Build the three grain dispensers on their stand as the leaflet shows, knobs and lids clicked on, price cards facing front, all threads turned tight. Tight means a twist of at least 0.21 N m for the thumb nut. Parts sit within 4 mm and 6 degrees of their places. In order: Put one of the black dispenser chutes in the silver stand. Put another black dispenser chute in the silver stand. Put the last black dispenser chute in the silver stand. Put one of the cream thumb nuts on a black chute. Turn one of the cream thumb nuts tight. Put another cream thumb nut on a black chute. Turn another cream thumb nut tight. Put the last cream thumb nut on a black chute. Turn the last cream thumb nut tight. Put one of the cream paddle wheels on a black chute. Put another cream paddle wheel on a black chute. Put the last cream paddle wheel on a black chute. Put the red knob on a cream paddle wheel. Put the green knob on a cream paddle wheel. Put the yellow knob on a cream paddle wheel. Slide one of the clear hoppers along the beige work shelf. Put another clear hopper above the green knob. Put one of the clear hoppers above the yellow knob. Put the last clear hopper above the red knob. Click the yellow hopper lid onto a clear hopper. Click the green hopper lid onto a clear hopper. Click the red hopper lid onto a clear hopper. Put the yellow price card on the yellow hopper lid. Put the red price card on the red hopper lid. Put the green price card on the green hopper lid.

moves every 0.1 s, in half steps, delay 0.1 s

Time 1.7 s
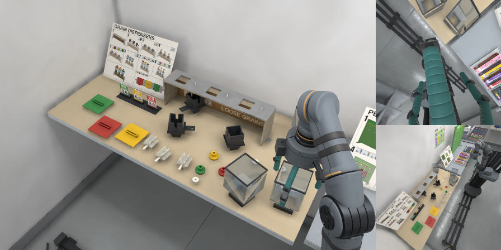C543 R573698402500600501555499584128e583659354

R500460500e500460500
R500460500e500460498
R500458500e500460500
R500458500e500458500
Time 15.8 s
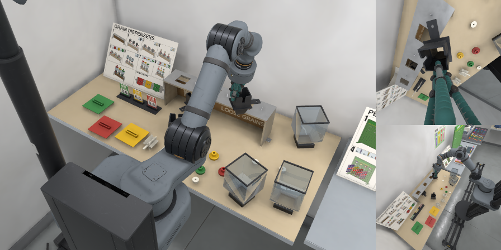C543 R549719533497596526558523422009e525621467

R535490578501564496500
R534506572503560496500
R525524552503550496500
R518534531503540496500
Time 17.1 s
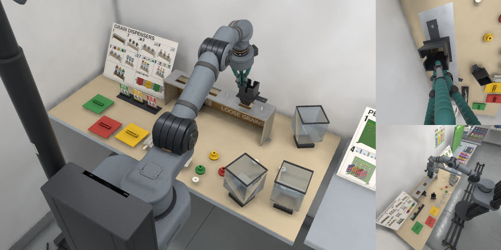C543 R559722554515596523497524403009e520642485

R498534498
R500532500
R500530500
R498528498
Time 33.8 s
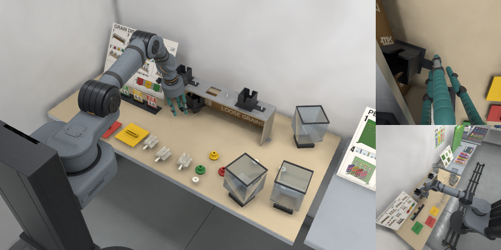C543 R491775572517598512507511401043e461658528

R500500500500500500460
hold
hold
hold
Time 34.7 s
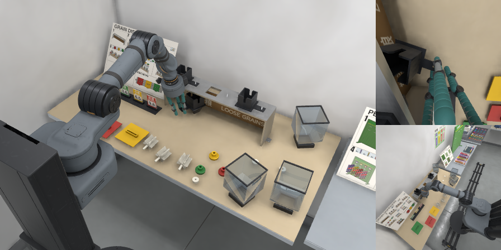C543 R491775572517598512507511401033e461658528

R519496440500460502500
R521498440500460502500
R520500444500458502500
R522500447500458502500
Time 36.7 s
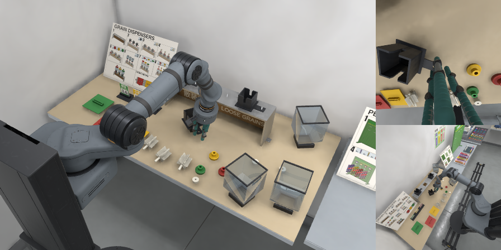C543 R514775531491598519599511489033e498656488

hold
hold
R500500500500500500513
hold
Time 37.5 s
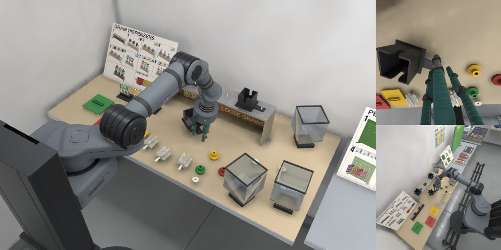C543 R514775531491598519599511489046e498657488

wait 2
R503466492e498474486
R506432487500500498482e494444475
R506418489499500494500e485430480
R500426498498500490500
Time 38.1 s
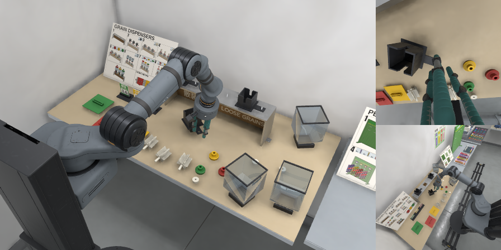C543 R515765529492598519599510489043e497651485

R487442520496500485500
R473454543495502481500
R458466566493502477500
R447476583494502473500
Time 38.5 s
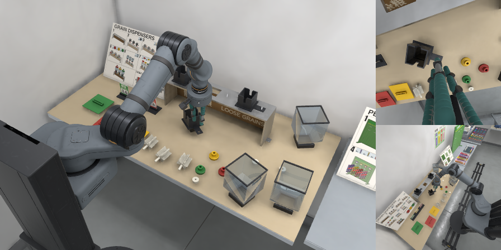C543 R512753535504598517599498488028e489638487

R445484587494502471500
R451490582496502473500
R464506563497502477500
R475520543496502483500
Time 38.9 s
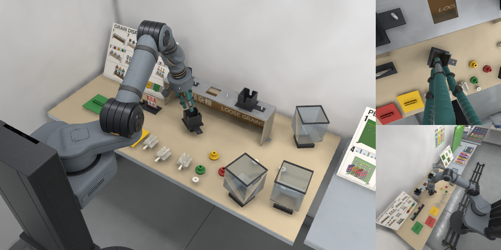C543 R500750554525596513596477487028e470637505

R487518522499500490500
hold
hold
R502498498500500500500
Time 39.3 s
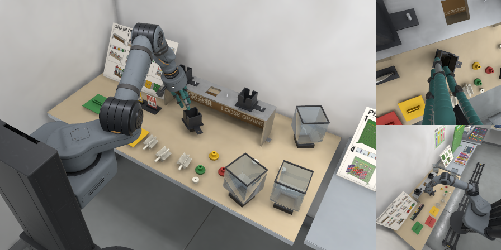C543 R498753557529595513595473487028e466640508

hold
hold
hold
hold
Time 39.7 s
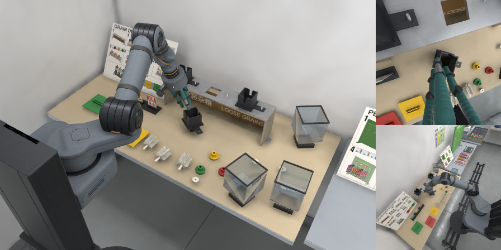C543 R498753557529595513595473487028e467640508

hold
R505524505
R509546507500498502500
R513552508
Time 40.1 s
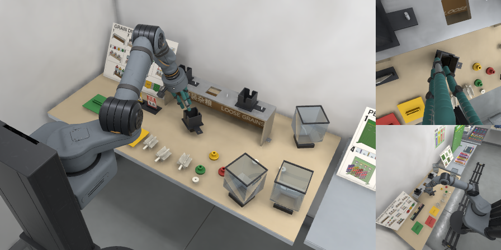C543 R499758558528595512596473487028e468644510

R511542508
R505524505
hold
hold
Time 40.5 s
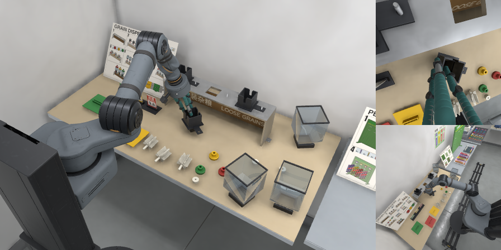C543 R501763559528595513596474488028e469649512

R500500498500500500472
hold
hold
hold
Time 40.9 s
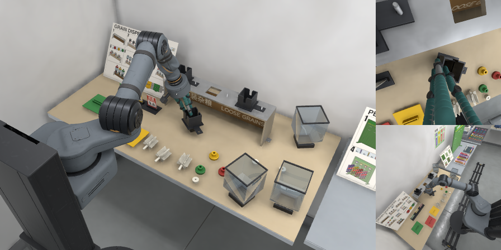C543 R501763559528595513596474488015e469649511

hold
hold
hold
hold
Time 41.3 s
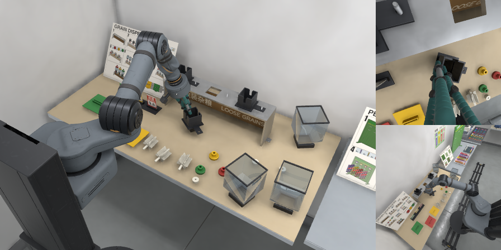C543 R501763559528595513596474488009e469649511

hold
hold
R500462500
R500424500
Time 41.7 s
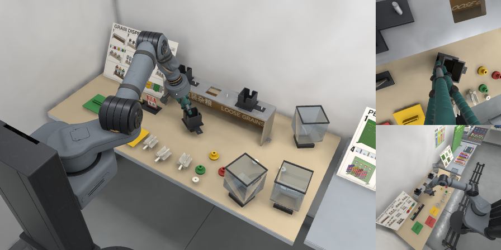C543 R501763558528595512596474488009e469649511

R500396500e494430471
R500388500
R500384502
R502386502
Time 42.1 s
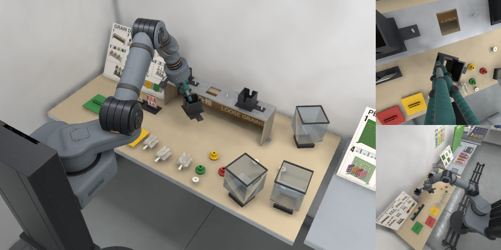C543 R501737559528595513596474488009e467631504

R507394509500490500500
R518408517500478500500
R536434530498470500500
R550462544498462498500
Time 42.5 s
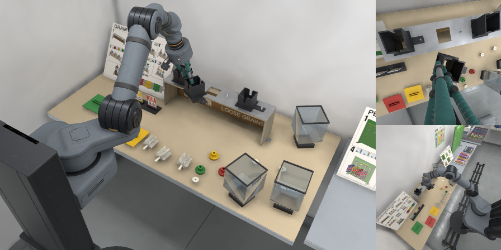C543 R504718561526595516596474498009e467623499

R563496554500456498500
R570516559502452498500
R563524552502456498500
R552524542502464498500
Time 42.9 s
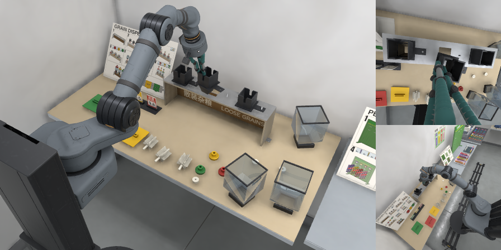C543 R518718572520595523592474530009e475631504

R529514524503480496500
hold
R500498500
R500498498500500500500
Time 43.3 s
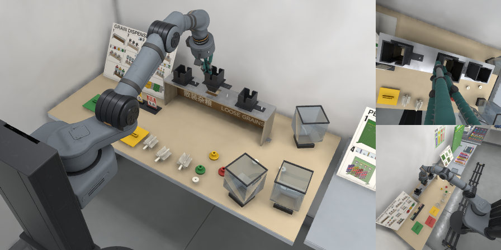C543 R523721576518595526587472541009e480639508

hold
hold
hold
hold
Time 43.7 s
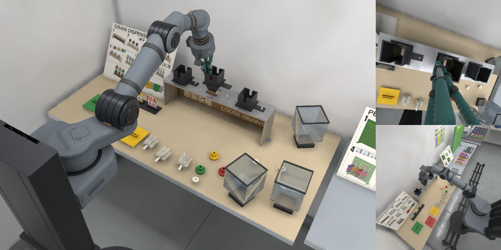C543 R523721576518595526587473541009e480639508

hold
hold
R500516500
R500530500
R500536500
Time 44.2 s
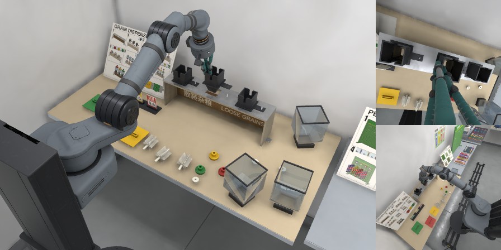C543 R523722576518595526587473541009e480640508

R500534500
R500532500
R500528500
R500526500
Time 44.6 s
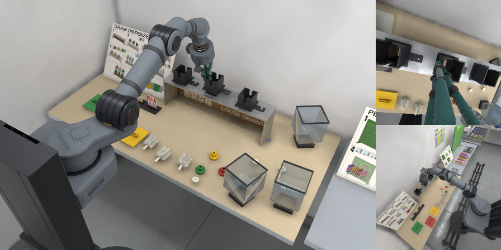C543 R523730576518595526587473541009e481643509

R500524500
R500514500
hold
hold
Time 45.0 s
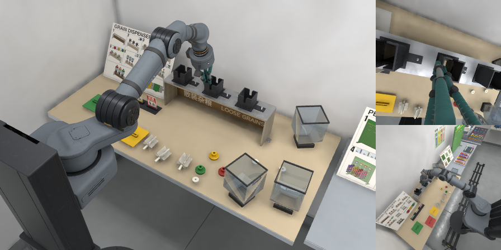C543 R523735576518595526587472541009e481646509

hold
hold
R500502500500500500517
hold
hold
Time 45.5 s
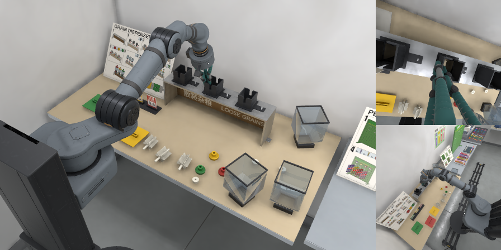C543 R523735576518595526587473541009e481646509

hold
hold
hold
hold
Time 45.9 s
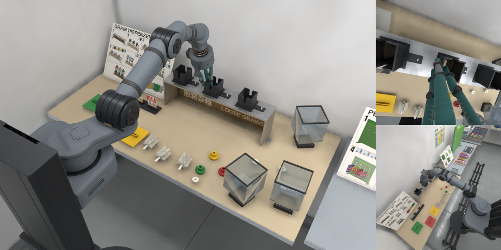C543 R523735576518595526587473541026e481646509

hold
R495470491
R489442480500500500520
R477442464500502500500
R469462449500506502500e487440452
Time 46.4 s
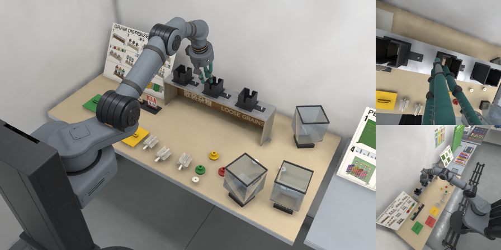C543 R522729575518595526587472541026e480640507

R469486437502510502500e490448446
R480506428501514504500
R504526420501518506500
R531542416501520506500
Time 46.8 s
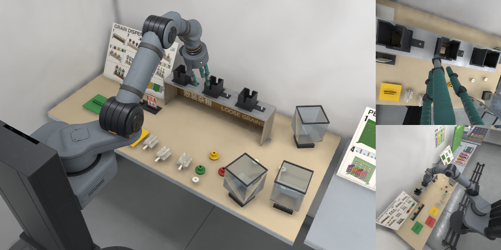C543 R516725562519595526590472534046e478628496

R555554417503520505500
R566558421503522505500
R570558423503522505500
R574558424503522505500
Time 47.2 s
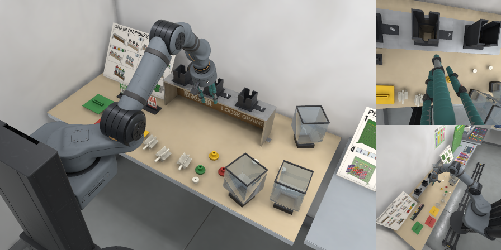C543 R526735544520595526595475519046e486629486

R574558424503522505500
R574558424506522503500
R574558426506522503500
R574556426506522503500
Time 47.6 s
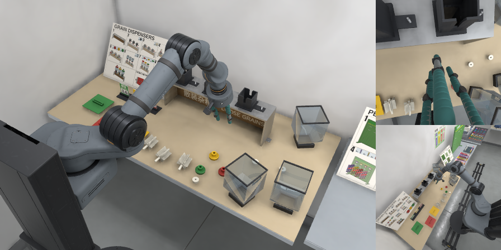C543 R542748527521594525597478502046e498637478

R574556426506520503500
R574558424506522501500
R571556428506522501500
R569554431506520501500
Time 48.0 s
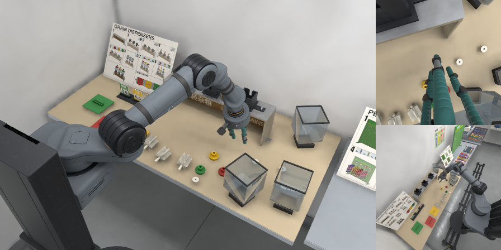C543 R558761510523594525597480484046e509648468

R559546440504518501500
R545536454504514499500
R526520476
hold
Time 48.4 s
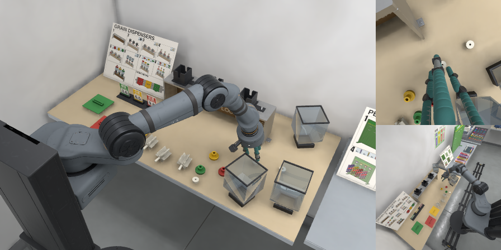C543 R571772497526593525594482471046e516660458

R500498502500500500500
hold
hold
hold
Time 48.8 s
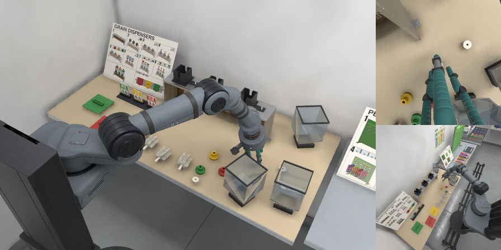C543 R572772496526593525594482470046e516661457

R502518502
R505536505
R509542507
R511534510
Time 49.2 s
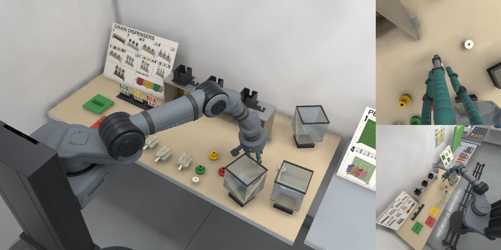C543 R572776496526593525594482470046e517665458

R505518505
hold
R500500500
R500500500500500498460
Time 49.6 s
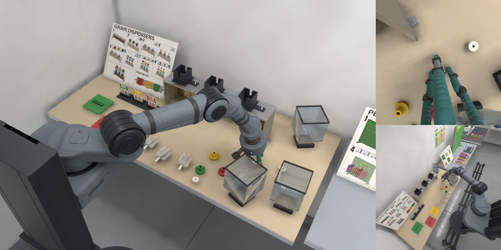C543 R574781497526593525594482470046e517671459

R500500500500500498460
R500500500500500500460
R500500500500500500460
hold
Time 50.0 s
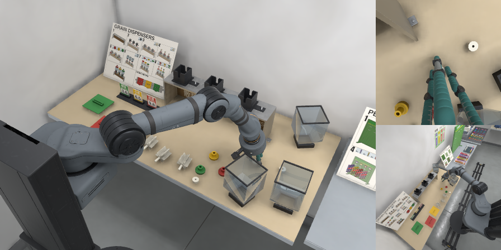C543 R574781497526593525594482470034e517670459

hold
hold
hold
hold
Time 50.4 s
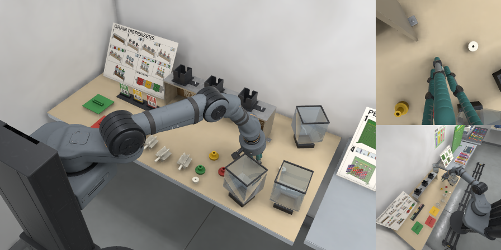C543 R574781497527593525594481470031e517670459

hold
R489476508
R473454520500498500500
R448448535498492502500
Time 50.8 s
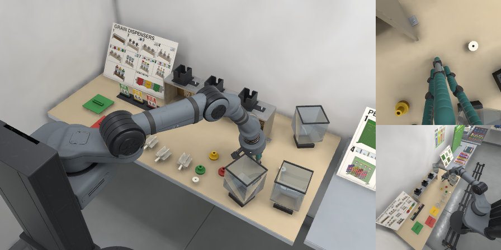C543 R573779498527593525594481470030e517668459

R426454550498486502500
R414456560500484500500
R408454563500482500500
R408452563500482502500
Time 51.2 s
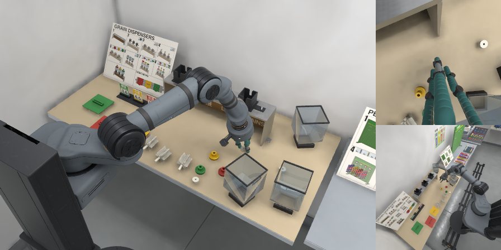C543 R556767510525593528596480480030e507651467

R407454565500482502500
R407456565500482502500
R407454567498482502500
R405452565498482502500
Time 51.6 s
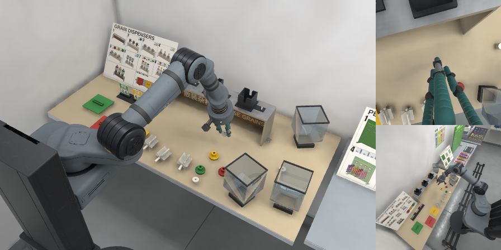C543 R539758522521593531598480491030e499642473

R405454565500482500500
R407456565500482500500
R409454565500484502500
R411454566498484502500e444464534
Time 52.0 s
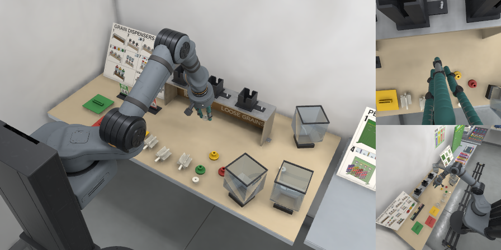C543 R518747537517593533598480505030e486631483

R415454570498482500500e444470534
R432458577500484500500
R453466586502484500500
R482474596500484500500
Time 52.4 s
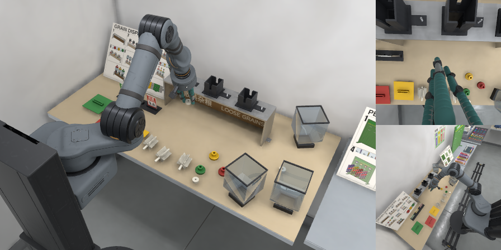C543 R500737552513593534597481517030e475625491

R509482602500484500500
R535490606502484498500
R551496603504484499500
R552498587504486499500
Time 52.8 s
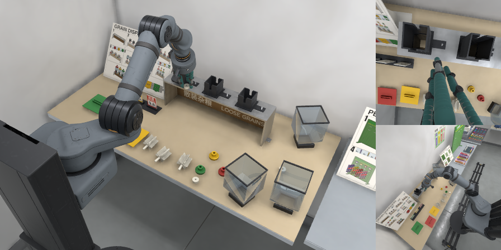C543 R501733574508594534594481529030e475633503

R543498567504490499500
R525498536
R510498512502498498500
hold
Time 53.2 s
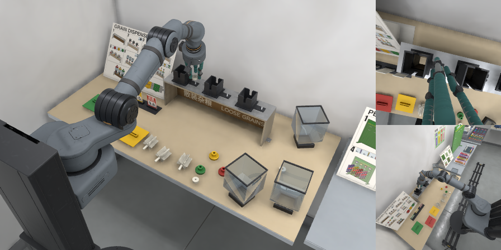C543 R510733588505593536591481536030e478647512

hold
hold
hold
R498500500
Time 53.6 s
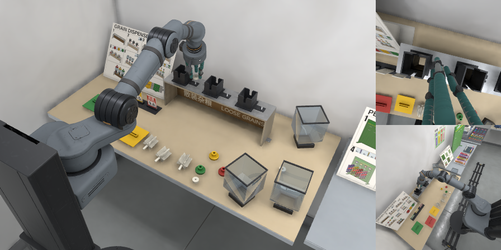C543 R510733588506593536591480536030e479647512

hold
hold
hold
R500506500
R500512500
